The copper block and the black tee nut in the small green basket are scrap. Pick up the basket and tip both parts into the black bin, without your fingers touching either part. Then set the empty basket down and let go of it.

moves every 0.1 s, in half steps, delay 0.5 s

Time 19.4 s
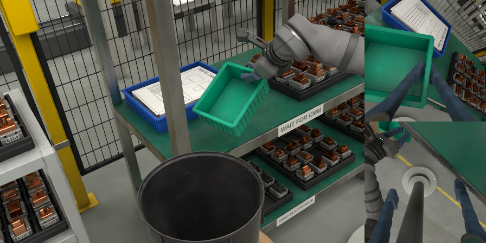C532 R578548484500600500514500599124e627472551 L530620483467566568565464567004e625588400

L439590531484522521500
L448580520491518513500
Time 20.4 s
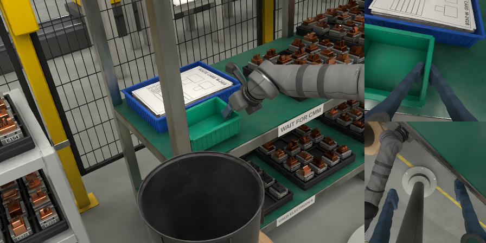C532 R578548484500600500514500599124e627472551 L516656495463571560585500553004e600582404

hold
hold
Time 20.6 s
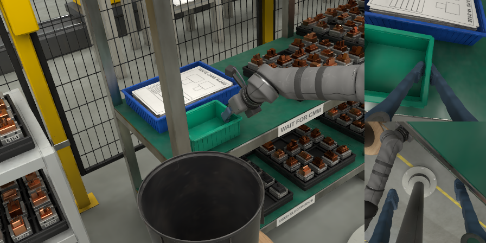C532 R578548484500600500514500599124e627472552 L516657495463571559585501553004e599582405

hold
hold
hold
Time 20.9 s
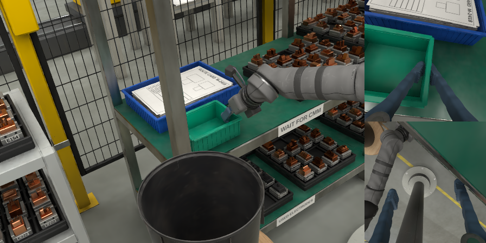C532 R578548484500600500514500599124e627472552 L516657495463571560585501553004e599582405

L500496498
L505474490
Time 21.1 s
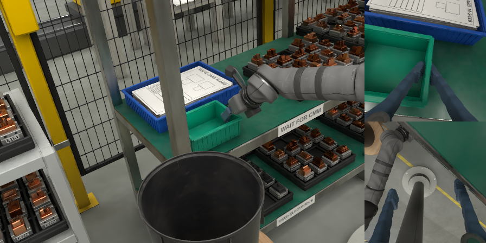C532 R578548484500600500514500599124e627472552 L516657495463571560585501552010e599582405

L510448481500500500506e536516481
L518422471e551522470
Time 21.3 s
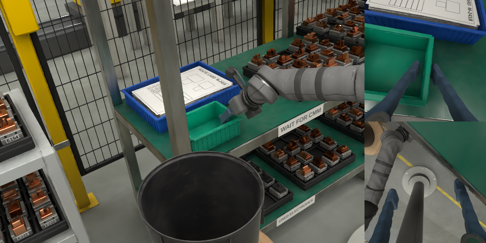C532 R578548484500600500514500599124e627472552 L516657495463571560585500553026e599582404

L525408464500500500533
L534408455
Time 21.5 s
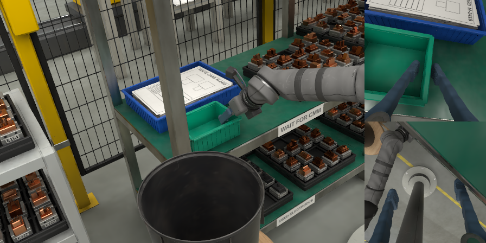C532 R578548484500600500514500599124e627472552 L516657495463571560585500553026e599582404

L540414447500500500523
L542428447
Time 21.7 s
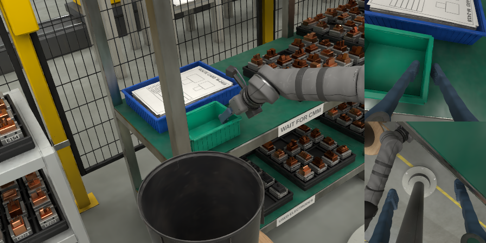C532 R578548484500600500514500599124e627472552 L517652493463571560585500553032e602583403

L538442455
L525464470500500498500
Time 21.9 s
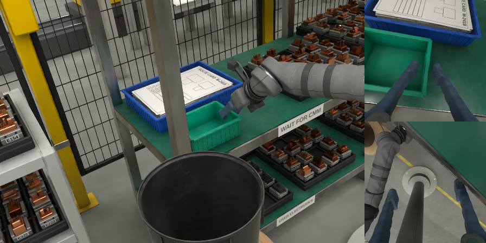C532 R578548484500600500514500599124e627472552 L519644490463571560585500553061e606585400

hold
hold
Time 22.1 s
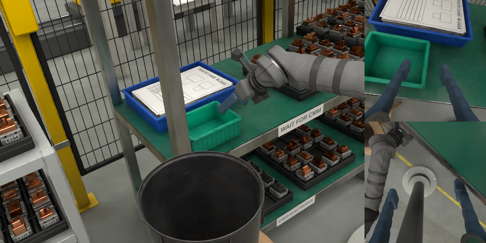C532 R578548484500600500514500599124e627472552 L523637486462571560585500553071e611587396

hold
hold
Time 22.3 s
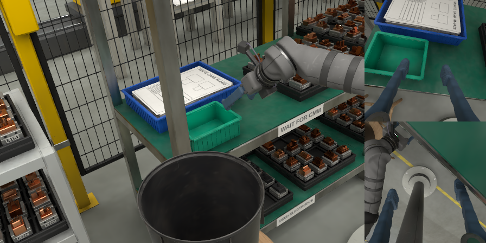C532 R578548484500600500514500599124e627472552 L525633483462571560585501553071e615588392

hold
hold
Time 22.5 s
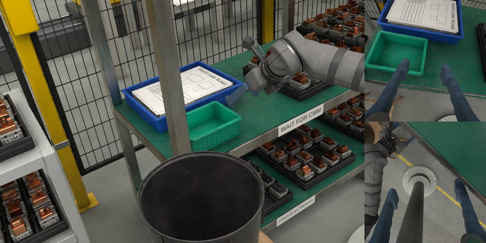C532 R578548484500600500514500599124e627472552 L527631481463571560585500553071e617588391

hold
hold
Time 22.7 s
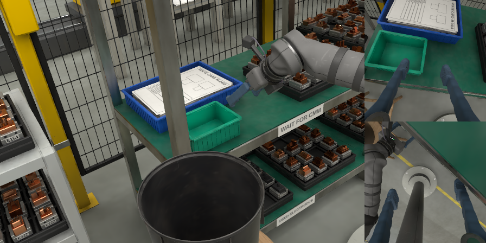C532 R578548484500600500514500599124e627472552 L527631481463571560585500553071e617588390

hold
hold
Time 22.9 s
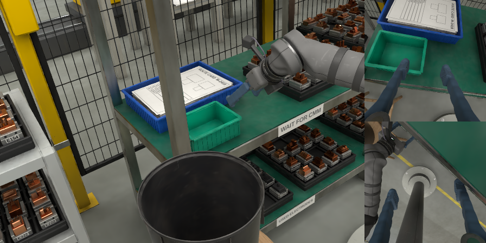C532 R578548484500600500514500599124e627472552 L527631481463571560585500553071e617588390

hold
hold
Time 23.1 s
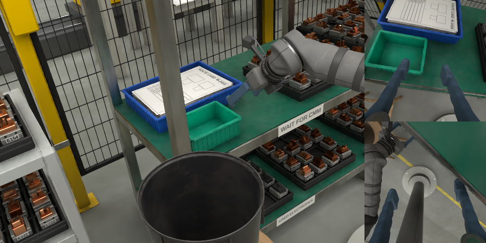C532 R578548484500600500514500599124e627472552 L527631481463571560585500553071e617588390

hold
hold
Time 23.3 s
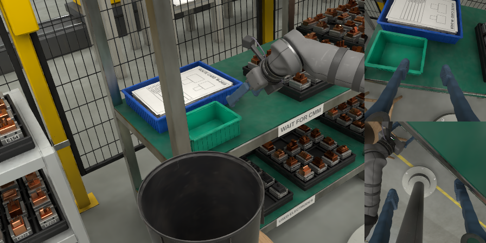C532 R578548484500600500514500599124e627472552 L527631481463571560585500553071e617588390

done
